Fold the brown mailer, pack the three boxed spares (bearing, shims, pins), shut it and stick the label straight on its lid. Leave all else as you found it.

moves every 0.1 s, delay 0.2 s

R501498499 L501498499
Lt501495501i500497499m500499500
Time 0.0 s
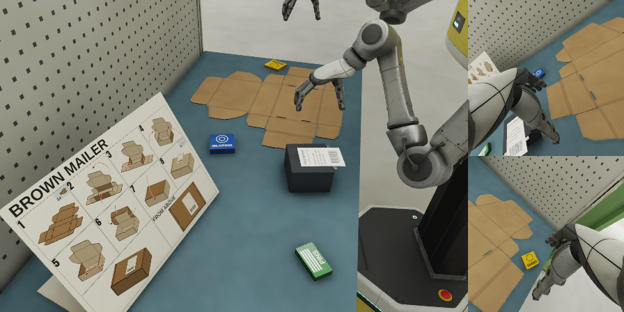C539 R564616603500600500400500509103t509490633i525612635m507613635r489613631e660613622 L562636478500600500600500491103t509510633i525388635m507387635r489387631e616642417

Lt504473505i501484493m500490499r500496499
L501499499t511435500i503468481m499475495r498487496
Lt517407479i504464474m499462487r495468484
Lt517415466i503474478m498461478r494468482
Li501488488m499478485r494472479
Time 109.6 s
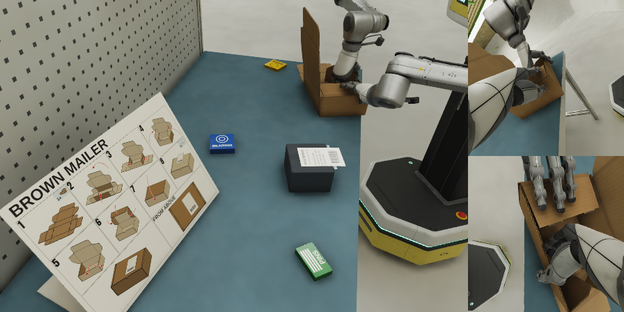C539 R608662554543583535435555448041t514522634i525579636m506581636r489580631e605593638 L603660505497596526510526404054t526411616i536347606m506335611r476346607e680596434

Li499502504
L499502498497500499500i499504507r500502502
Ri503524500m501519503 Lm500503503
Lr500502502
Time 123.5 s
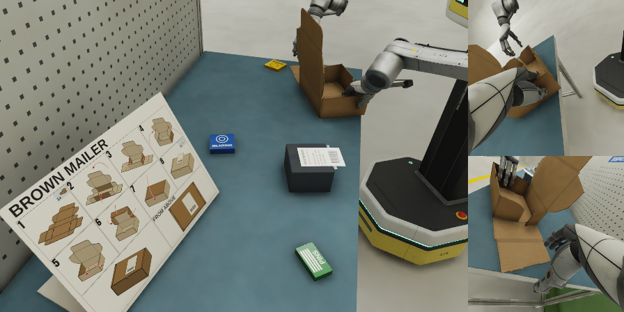C539 R575657615492599488445485418085t510500634i525601636m507602635r489602631e643578706 L602661505499600500509500400010t525418620i530392631m505392641r481395634e673589435

hold
R501498498
hold
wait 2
Rt500502500i501503499
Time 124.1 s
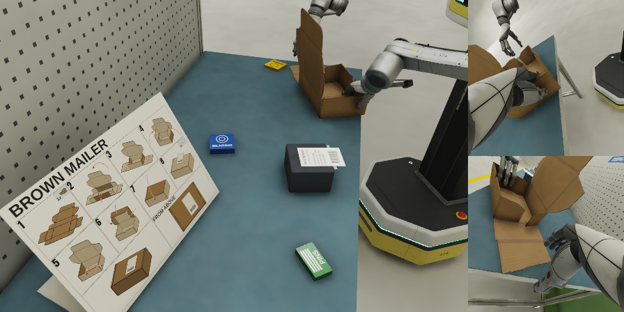C539 R575656615492599488445486418085t510500634i525601636m507602635r489602631e643578706 L602661505499600500509500400010t525418620i530392631m505392641r481395634e673589435

Rt503519502i503518495m500510500r500503500
Rt507545501i507536485m500534496r497519497
Rt513573488i510544474m500551485r493536490
Rt512566482i509537471m499554471r489543480
Rt508541484m499531477r490533477
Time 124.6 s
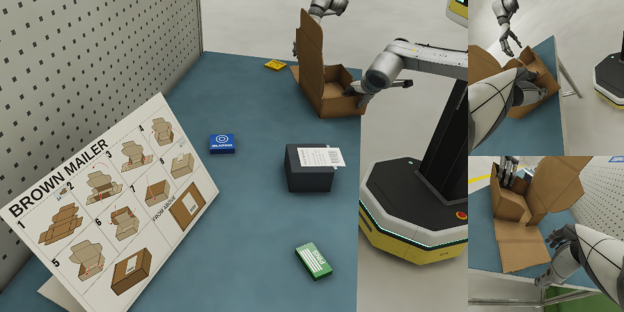C539 R575656615492599488445486418083t513518637i528620631m507615636r488608631e643578706 L602661505499600500509500400010t525418620i530392631m505392641r481395634e673589435

Ri502509489m499515484r494520482
Rt501506497m500505494r497511488
Rt501506496
R500499499i500499502m500498503r500501498
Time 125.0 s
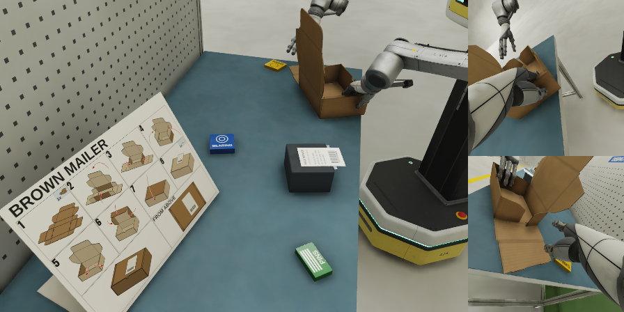C539 R575656614492599488445486418063t525582620i537657602m506667609r476655607e643578706 L602661505499600500509500400010t525418620i530392631m505392641r481395634e673589435

R493506488497501502500t501504497i500497505m500496505r500497504
R484515474493503505500i500498503m500499501r500499500
R481520464491506507500t501503498i500497503m500498503r500497504
R485519462492509507500t501503497i499496504m500494506r501496505
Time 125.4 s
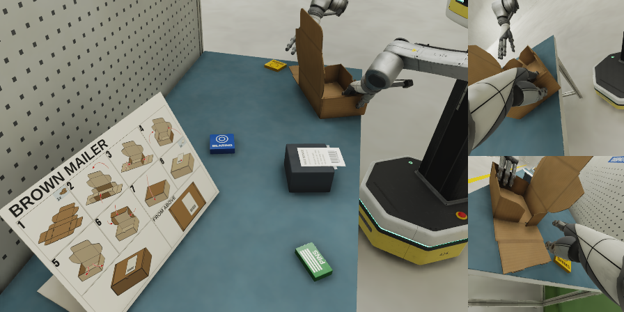C539 R574657613491599487445484418058t526587617i537656603m506667608r475659602e643580705 L602661505499600500509500400010t525418620i529391631m505392641r481395634e673589435

R492515464493512506500i499496504m500493508r501497504
R498512466495515506500i499493508m500493507r500497503
R503510470497514505500i500501500m500502498r500500499
R506511476498510503500t499497503m500503497r500501498
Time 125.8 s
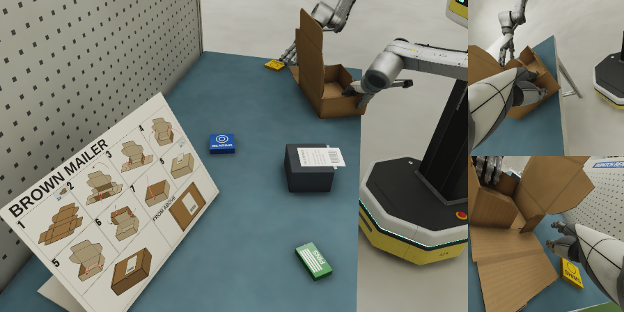C539 R568665598482596477438471427049t527591614i536652608m506662615r476654608e645607696 L602661505499600500509500400009t525418620i529391631m505392641r481395634e673588435

R506513481499506502500
R505515486
R504517491
R503519495500501500500
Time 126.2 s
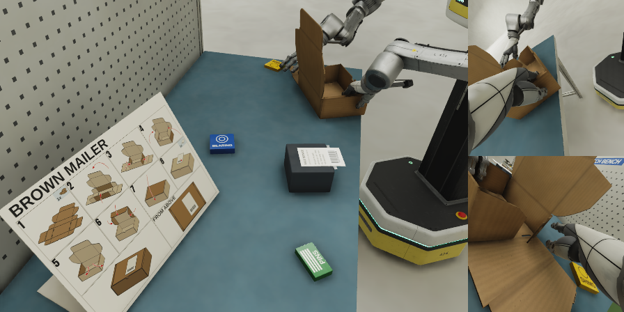C539 R569670588475594477429466438052t527589616i536652608m506663613r476654608e653627685 L602661505499600500509500400009t525418620i529391631m505392641r481395634e673589435

R500516499500496500500
R498510500501489500500t499495504
R495506502502484499500t498493507
R495504502502482499500t498491508i501502498
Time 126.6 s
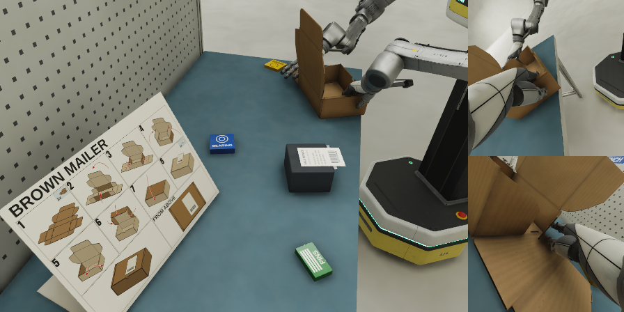C539 R570676586474593476430464438044t529597608i536652608m506663613r476654608e655632682 L602661505499600500509500400009t525418620i529391631m505392641r481395634e673589435

R495503502501482499500t497488511
R496503502501483499500t497486513
R497502502502487499500t496484515i505499499
Rt495480517i508499499
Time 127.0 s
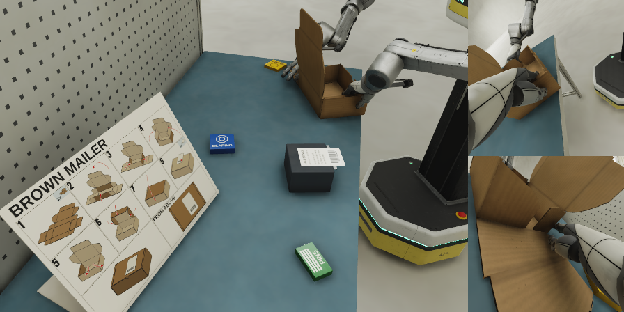C539 R568677586479593470446464424043t529599605i530653607m506663613r476654608e643617687 L602661505499600500509500400009t525418620i529391631m505392641r481395634e673589435

Rt495481516i510500498
Rt495480517i511502497
Rt494477519i512502497
Rt494475520i513502496
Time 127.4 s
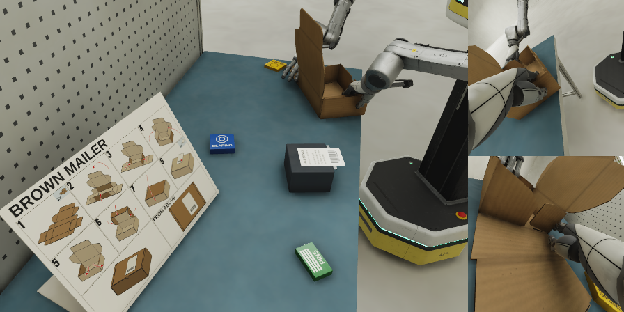C539 R567677587483593468454464419042t529598606i528650610m506663613r476654608e636607688 L602661505499600500509500400009t525418620i529391631m505392641r481395634e673589435

Rt494475519i514503495
Rt494474520i515504495
Rt493472521i516505493
Rt493468523i516504493 L502507498497499499500
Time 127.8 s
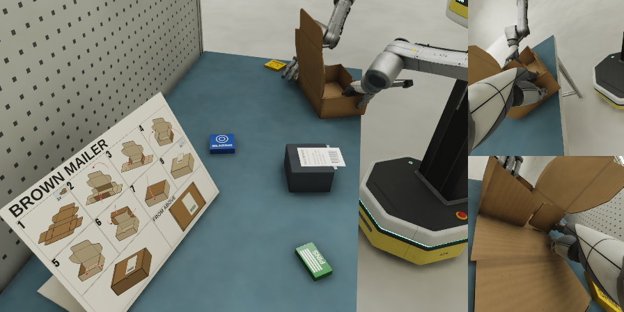C539 R567676587484593468454464419042t529598607i529649610m506663613r476654608e636607688 L602661505499600500509500400009t525418620i529391631m505392641r481395634e673589435

R503507498503495501500t493468522i517504493 L503503496497495499500
R501509498503492501500i518505492 L504497494497491499500
R501510498503492501500t492465523i518505491 L503496494498492499500
Rt492464524i519503492 L501497496498495500500t503489491i499507501r501509501
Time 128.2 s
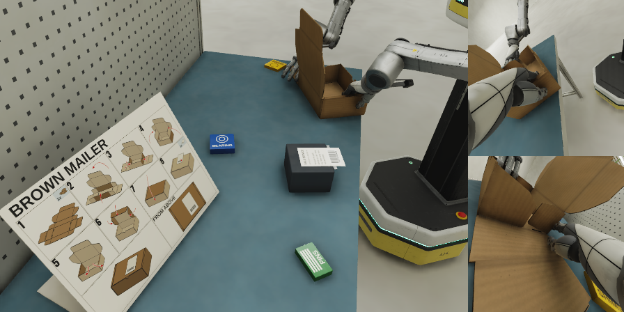C539 R567676587484593467454464419043t529597608i530650610m506663613r476654608e635606688 L602661505499600500511500401010t525418620i530392632m505392641r481395634e674588435

Rt492465524i519502492 Li499509501m500512500r501513501
Ri520502492
Rt492466523i521502491 Lt503489491
Ri521502491 L501499500500500500500
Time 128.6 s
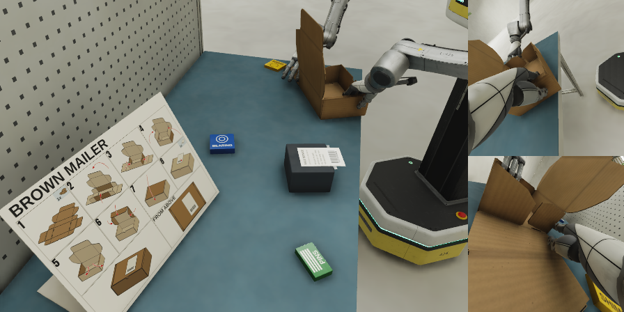C539 R566676586486593466458463417044t529597607i531652608m506663613r476654608e631602687 L603660504500600498518498402010t525419621i530393632m506392641r482393634e675587434

Ri522502490 Lm500510501
Ri518502490 Lt503489491i498509501m500511500r501513501
Ri518502489 Lm500511500
Ri517502489 L500499500500500500500t503489491i498509501r502512501
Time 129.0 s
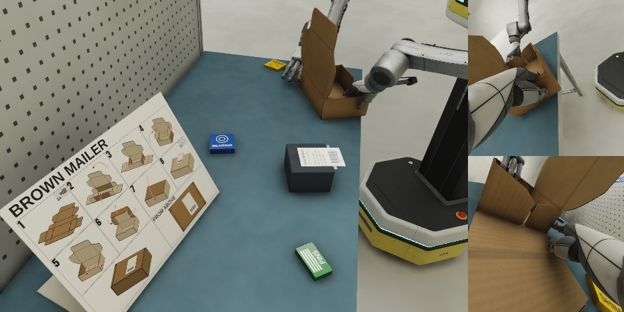C539 R566676586486593466458463417045t528596607i537652608m506663613r476654608e631602687 L603660504500600498517498401005t525419621i530397632m506398641r482398634e675587434

Lt503489491
Rt492466525i516505488 Lr502511500
hold
Ri516506489 Lt503489492m500508500
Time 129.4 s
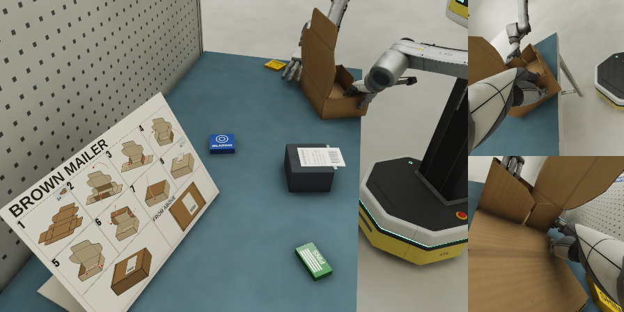C539 R566677586486593466458463417043t529597605i537649608m506663613r476654608e631602687 L603660504500600498516498401004t524420622i529399633m505399641r482401635e675587434

Ri516506490 Li500499500m500498500r500501500
Lt502490493i502485497m500483498r498484497
Ri515505491 Lt502492494i504476494m501468493r497474494
Lt501495496i504478493m501466490r498476493
Ri514504492 Lt501494496i503480491m500477491r498479491
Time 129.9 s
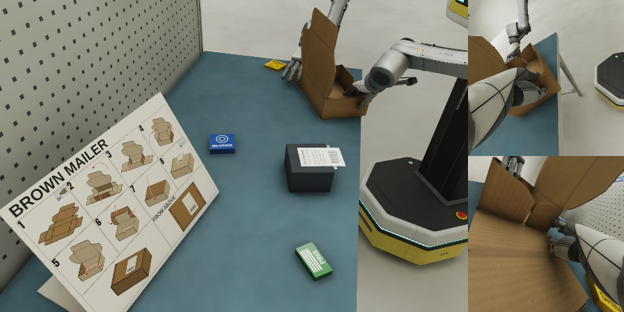C539 R566677586486593466458463417044t529597605i538651607m506663613r476654608e631602687 L603660504500600498516498401012t525418621i530390631m505389641r481391633e675587434

Li503484491m500489495
Lt502493495i502488493r499495497
Lt502492494i500498499r500501501
Ri513503492 Lt502490492i499505503
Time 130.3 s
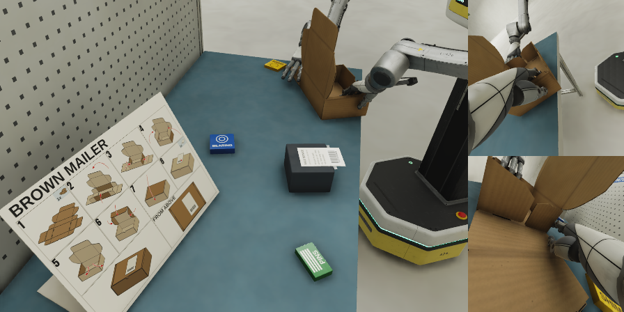C539 R566677586486593466458463417045t529597606i538652607m506663613r476654608e631602687 L603660504500600498516498401040t525418621i534363620m506359631r478365623e675587433

Lt502490491i499507504
Lt502490492r500502501
Ri512505492 Lt503489491r500502501
Lt503489490i500502501r500502501
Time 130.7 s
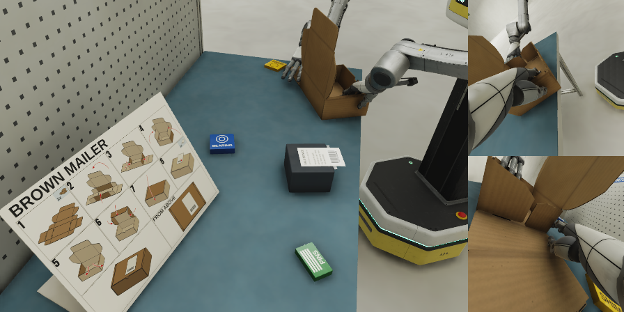C539 R566677586486593466458463417044t529597606i538651608m506663613r476654608e631602687 L603661504500600498516498401037t525416619i534366622m506359630r479366624e675587433

Lt503488489
Lt503488489i499502502
Ri511503493 Lt503488489
Lt503488489
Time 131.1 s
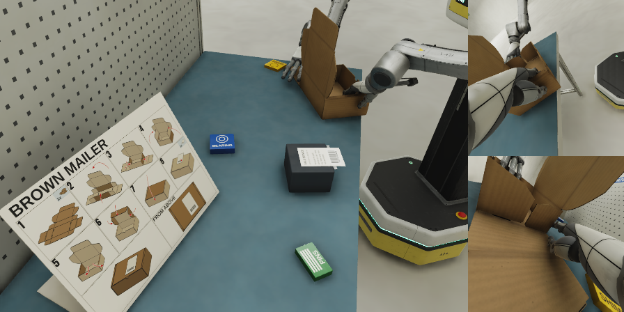C539 R566677586486593466458463417045t529596606i538653607m506663613r476654608e631602687 L603661503500600498516498401035t526414618i534367622m506359630r479367625e676587433

L500498502t501494495i500501500
Ri511504493 L502499499500497500500t501496497i500502501m500502501r500502501
Rt492467524i510504493 L502499497500496499500t501495495i500503502m500504502r500503502
Lt502494495i499505503m500506503r500506503
Ri510503493 L501497499t501494495i499505503m500506503
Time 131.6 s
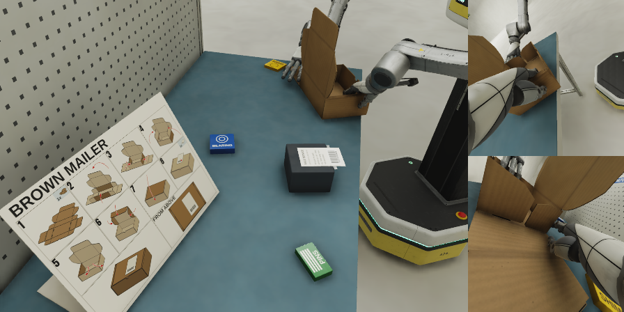C539 R566677586486593466458463417045t529596606i538652607m506663613r476654608e631602687 L604661503500600498517498401034t526414618i534368623m506359631r479368625e676587433

Ri509503493 Lt502493494i499506503m500506503r501508503
Ri509502495 L501497500t502494494i499504502r501505502
L501497500i499504502m500503502r501505502
Ri509502495 L500497500m500501500r500503502
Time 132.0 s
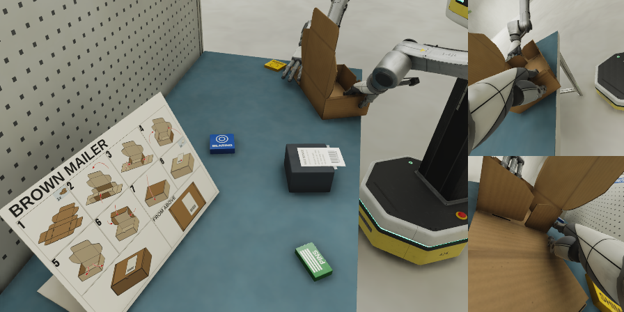C539 R566676586486593466458463417046t529596607i538654606m506663613r476654608e631602687 L604660503501600498519498402027t526413617i533372626m506366634r479372627e677587433

Ri508502494 L500497500t502493494i499504502m500502501r500505502
Ri508502494 L500497500i500502501m500500499r500502501
Ri508502494 L500496499i500503501m500502501r500504502
Ri508502493 L500496500i500503501
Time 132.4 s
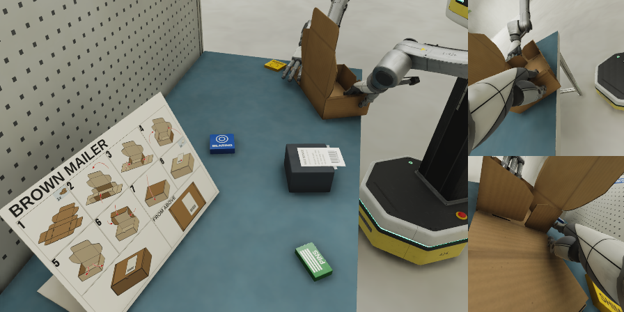C539 R566676586486593466458463417046t528596607i537653606m506663613r476654608e631602687 L604660503501600497519497402025t526413616i533374627m506369636r479374628e677587433

L500496501i499510503m500513504r501512504
Li498510504
Ri508504492 L500497501i498511504m500512503r501511504
Ri508504493 Lt502494494i498512503m500512502r502512503
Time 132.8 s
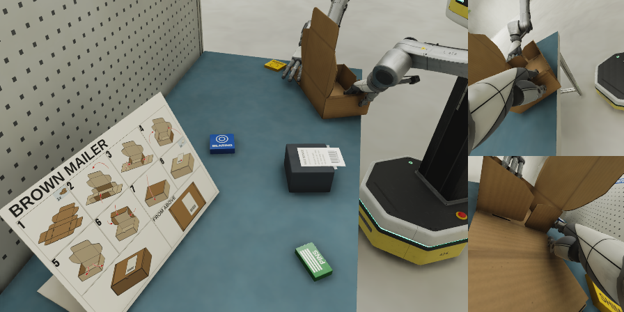C539 R566676586486593466459463417044t528596607i537650608m506663613r476654608e631602687 L604659503501600497519497402021t526412616i533377628m506373637r480377629e676586433

Lm500512502r502512503
Ri508505494 Lt502493494i498511502m500511502r502511502
L501498499i498512502m500511501r502512502
Ri508505495 Lt502493494i498512502m500510501r502512502
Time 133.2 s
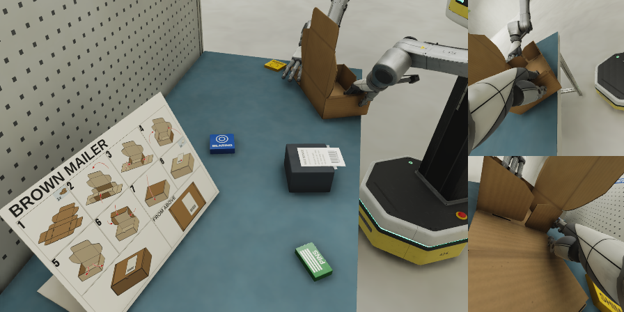C539 R566676586486593466459463417043t529596607i536649608m506663613r476654608e631601687 L604659503501600497519497402010t526414618i531389631m506388640r481389633e676586433

Li499512502m500509501r501512502
Ri508503496 Lt502493494i499511501m500509500r501512501
Ri508504495 L501501498i499511501
Ri508504494 L502506499m500508500r502511501
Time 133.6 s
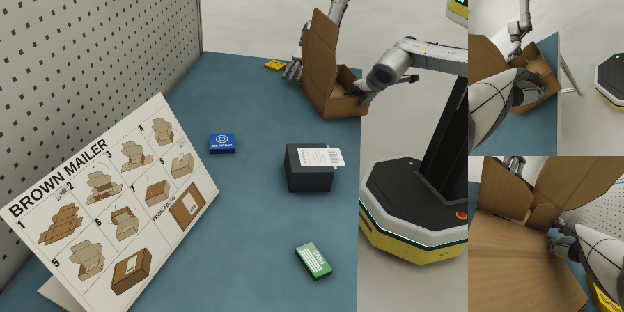C539 R566676586486593466459463417045t529596607i536651607m506663613r476654608e631602687 L604659504501600497519497402005t525416619i530395632m506395641r482395634e676586433

L502510500500499501500
L502514501m500506501
Ri508503495 L503517501
L503520501m500509500r501509501
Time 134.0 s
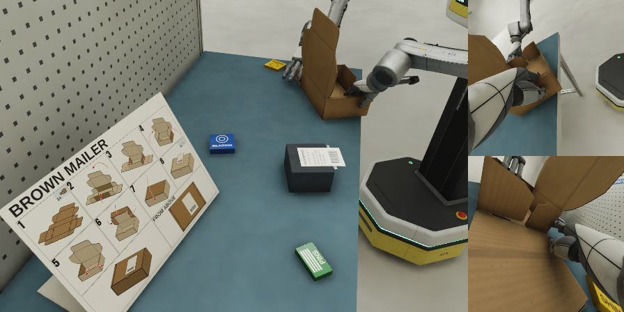C539 R566676586486593466459463417046t528596607i537653607m506663613r476654608e631601687 L604660504500600498519498402004t525417620i529397632m506396641r482397634e676587433

Ri508503496 L503520501
L503519501
Ri507501497 Li499507501
Ri507502496
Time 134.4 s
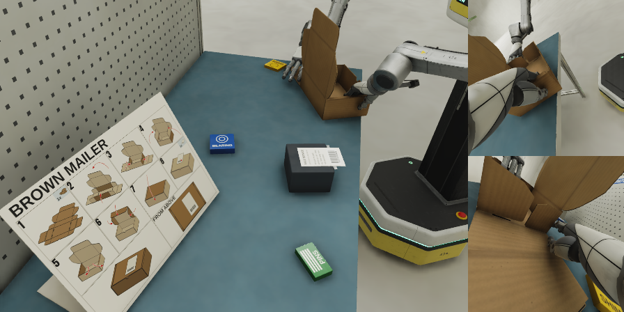C539 R566676586486593466459463417046t528596607i537654606m506663613r476654608e631601686 L604661504498600501519501402004t525420621i529399632m506399641r482399634e677589433

hold
hold
Ri507501496 L502519501
Ri507501497 L502521502
Ri507500498
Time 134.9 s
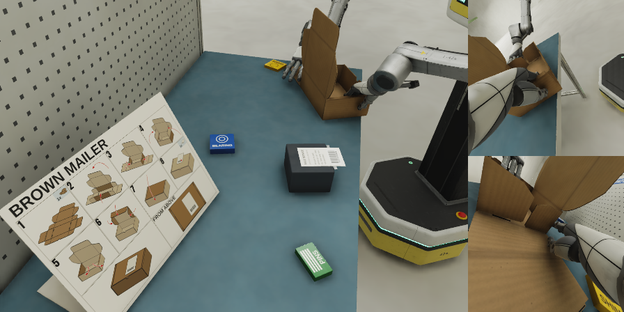C539 R566676586486593466459463417047t528595608i537654605m506663613r476654608e631601686 L604661505498600501519502402004t524420622i529399632m506400641r482400634e677589433

L503521501
hold
Ri507501497 L503520501
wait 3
R503510502 L503521499494498497500
L503522498493498496500
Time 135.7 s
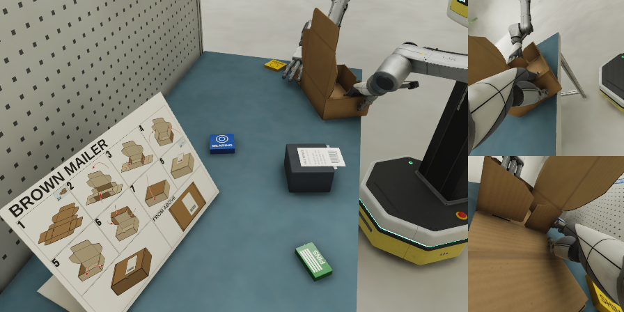C539 R566676586486593466459463417046t528595608i536651608m506663613r476654608e631601686 L604662505498600501518502402005t524421622i529400632m506401641r482400634e677590433

Ri506503497
hold
L503522498
L503522498495499497500
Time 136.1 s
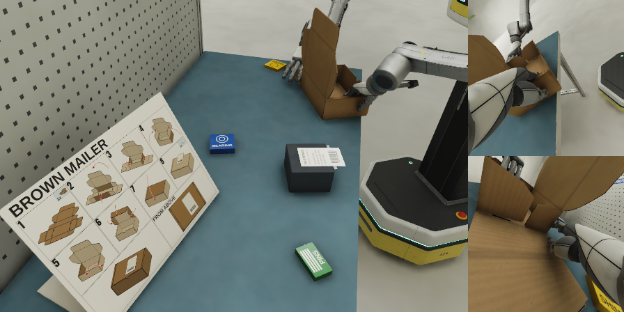C539 R566676586486593466459463417046t528595608i536653607m506663613r476654608e630601686 L604662505498600500519500402005t524421622i529400632m506401641r482400634e676590434

hold
hold
Ri506500498
hold
Rt493469523i506500498
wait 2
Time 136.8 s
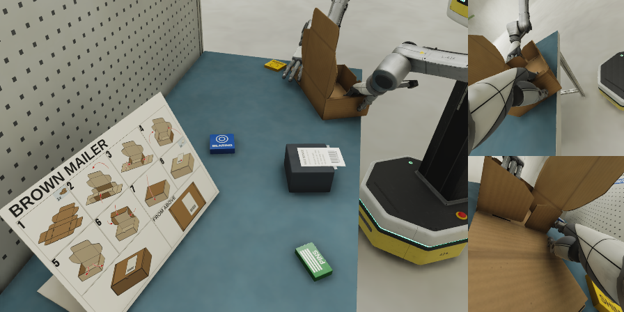C539 R566676586486593466459463417046t528595608i536652607m506663613r476654608e630601686 L604662505498600499518500402005t524421622i529400632m506401641r482400634e676590434

Ri506502497
Rt492466523
Rt492465523
hold
Rt492466522
Rt492463523
Rt492465522i507503497
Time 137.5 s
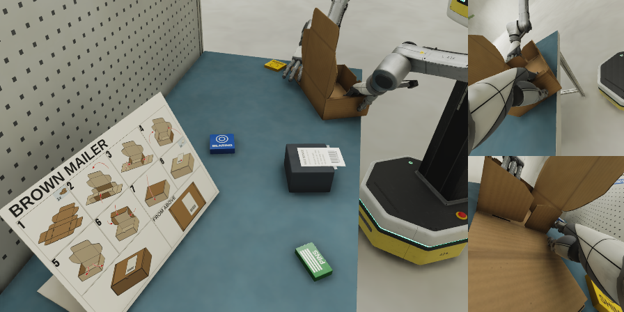C539 R566676586485593466459463417045t528596609i536651608m506663613r476654608e630601686 L604662505498600499518500402005t524421622i529400632m506401641r482400634e676590434

Rt492466522
Rt493467522
Rt492466522
Rt493467522
hold
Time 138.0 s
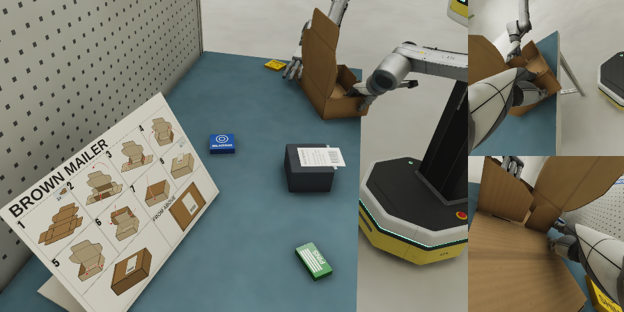C539 R566676586485593466459463417047t528595609i536653607m506663613r476654608e630601686 L604662505498600499518500402005t524421622i529400632m506401641r482400634e676590434

Rt493467522
Rt492466522
hold
Ri506501497
Rt493467522
hold
Rt493468522i507501496
Rt493469522i507501495
Rt493470521
Ri507502494
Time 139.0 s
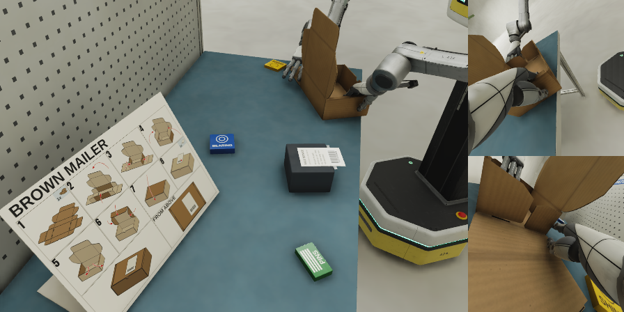C539 R566676585485593466459463417048t528594610i536652607m506663613r476654608e630601686 L604662505498600499518499402005t524421622i529400632m506401641r482400634e676590434

Ri507503494
Ri507504494
Ri507504495
Rt493469523
Ri507503496
hold
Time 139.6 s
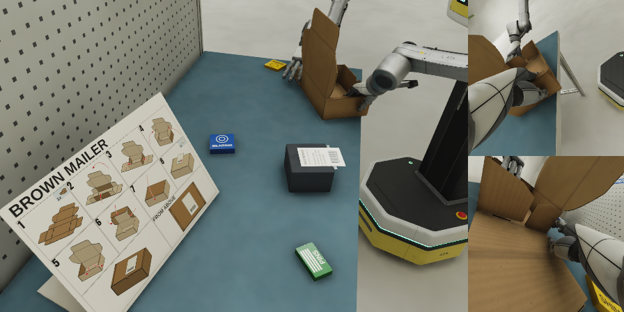C539 R566676586486593466459463417046t528595608i536651607m506663613r476654608e630601686 L604662505498600499518499402005t524421622i529400632m506401641r482400634e676590434

Ri507501498
Rt492466522
Rt492465523
Ri507502497
Rt492463525i507502497 Lt503488491
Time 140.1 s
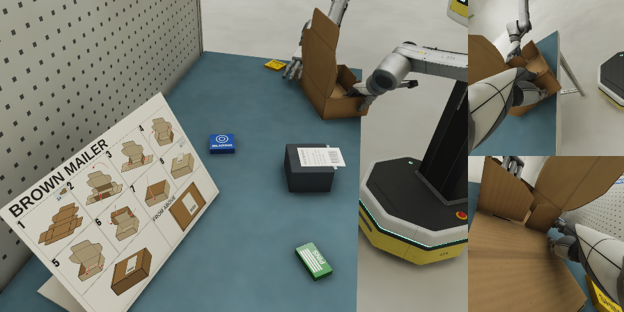C539 R566676586486593466459463417046t528595608i536652607m506663613r476654608e630601686 L604662505498600499518499402005t524421622i529400632m506401641r482400634e676590434

Rt492464524
hold
Rt492465523
hold
Rt492466523
hold
Rt492467523
hold
Rt493468522
Rt493468522
Rt493469522
Rt493468522
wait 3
Ri507501498
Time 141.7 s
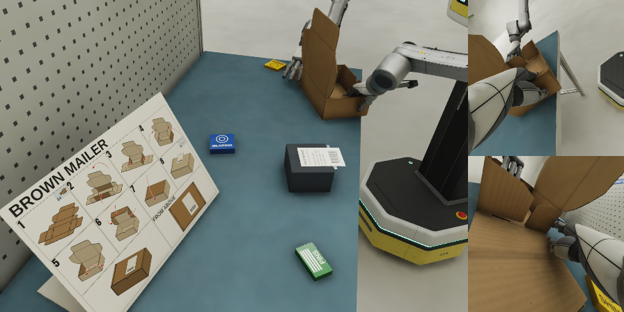C539 R566676586486593466459463417047t528595608i536653607m506663613r476654608e630601686 L604662505498600499518499402005t524422623i529400632m506401641r482400634e676590434

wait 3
Rt493469522
hold
hold
Rt493470521
hold
Ri507500499
hold
Ri507498500
hold
hold
Ri507499498
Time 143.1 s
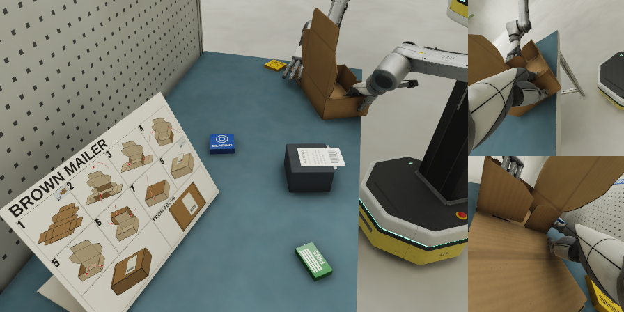C539 R566676586485593466459463417048t528594609i536653607m506663613r476654608e630601686 L604662505498600499518499402005t524422623i529400632m506401641r482400634e676590434

Rt493472520i507499498
Ri507499497
hold
Rt494472520i508500495
Ri508501495
Rt493471521i508501497
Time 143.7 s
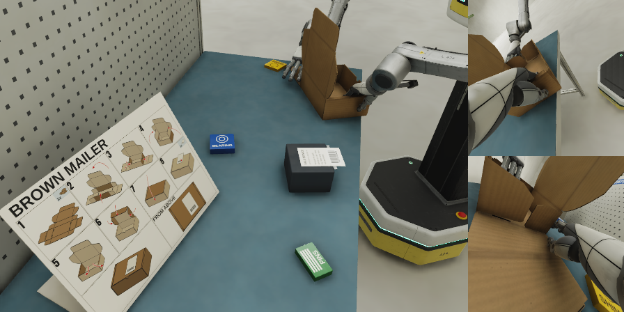C539 R566676586485593466459463417045t528595608i536650608m506663613r476654608e630601686 L603662505498600499518499402005t524422623i529400632m506401641r482400634e676590434

Rt493469522
Ri507501499
Rt493468522 L503520497i500505501m500504500r501505501
Rt493467522i507501500 L503517498497498497500i500504501m500502500r500504501
Rt492467523 L503515497498498497500i500503501m500501500r500503500
Rt493468522 L503515497498499498500r500503500
Rt492467523i508501498 L503515496498499498500i500503501m500501500r500502500
L503515496r500502501
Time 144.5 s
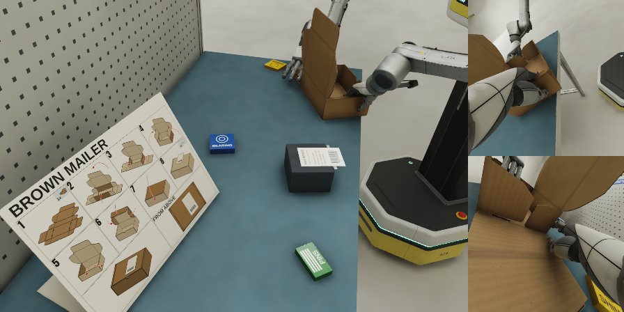C539 R566676586486593466459463417046t528595608i536652608m506663613r476654608e630601687 L604662505498600499519500402006t524422623i529399632m506400641r482400634e676590434

L503515495
Rt493468522 L503514494m500501501
Li500505501
L503515494
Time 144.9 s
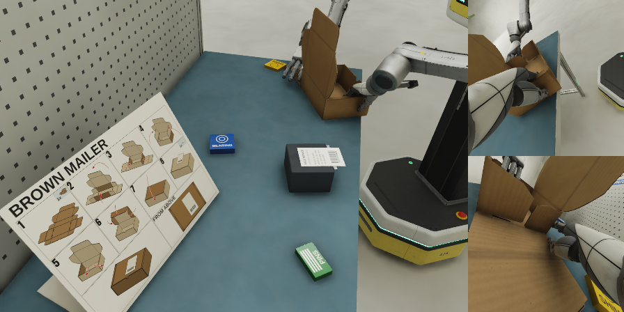C539 R566676586485593465459463417047t528595609i536653607m506663613r476654608e631601687 L604662505498600499519500402007t524421622i529397632m506399641r482397634e677590434

Rt492467522
Rt492466522 L503516496
L503517497
Ri507499499 Li499505501
Rt492466523
Rt492467523
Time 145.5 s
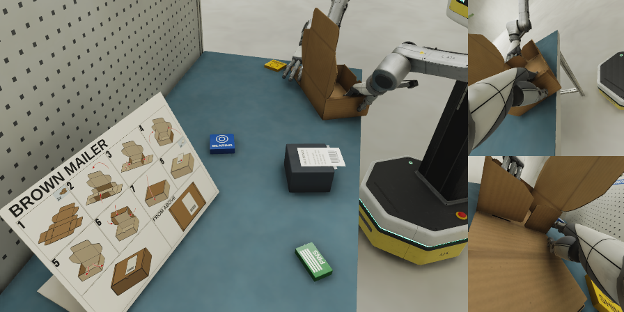C539 R566676586485593466459463417047t528594609i536653607m506663613r476654608e631601687 L604663505498600499519499402008t524421622i530396632m506398641r482397634e676590434

Rt493468523
hold
Rt493469521i507502497
hold
Rt493468522
Rt493469522
